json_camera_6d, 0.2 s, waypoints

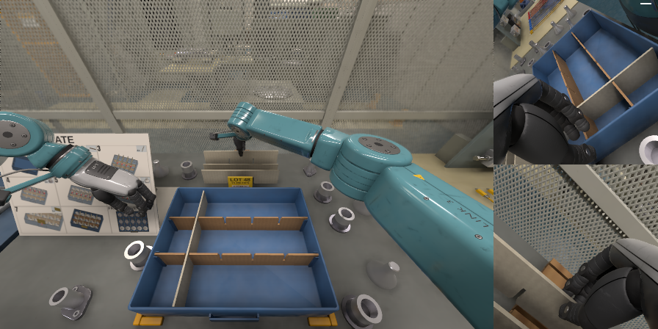R -23 -48 635, 0 71 70, 0 -70 71, 0, tips 15 39 124, 24 52 125, 6 53 125. L -260 106 385, 0 76 66, -100 4 -5, 16, tips 15 -31 125, 23 -62 126, 6 -62 125. Base. Head 0 41. Camera 1351, 0 -75 -66
{"right": {"position": [-0.023, -0.048, 0.635], "rotation": [-1.000, 0.002, -0.003, -0.003, -0.699, 0.715], "gripper": 0.000, "thumb": [0.015, 0.039, 0.124], "index": [0.024, 0.052, 0.125], "middle": [0.006, 0.053, 0.125]}, "left": {"position": [-0.260, 0.106, 0.385], "rotation": [0.067, 0.654, -0.754, -0.998, 0.041, -0.052], "gripper": 0.016, "thumb": [0.015, -0.031, 0.125], "index": [0.023, -0.062, 0.126], "middle": [0.006, -0.062, 0.125]}, "base": [0.000, 0.000, 0.000], "head": [0.001, 0.722]}

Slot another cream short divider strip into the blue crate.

{"right": {"position": [-0.020, -0.078, 0.598], "rotation": [-0.999, 0.031, -0.035, -0.047, -0.699, 0.714], "gripper": 0.000, "thumb": [0.017, 0.058, 0.116], "index": [0.021, 0.043, 0.121], "middle": [0.005, 0.044, 0.121]}, "left": {"position": [-0.260, 0.106, 0.385], "rotation": [0.067, 0.654, -0.754, -0.998, 0.041, -0.053], "gripper": 0.016, "thumb": [0.015, -0.031, 0.125], "index": [0.023, -0.063, 0.126], "middle": [0.006, -0.062, 0.125]}, "base": [0.000, 0.000, 0.000], "head": [0.001, 0.723]}
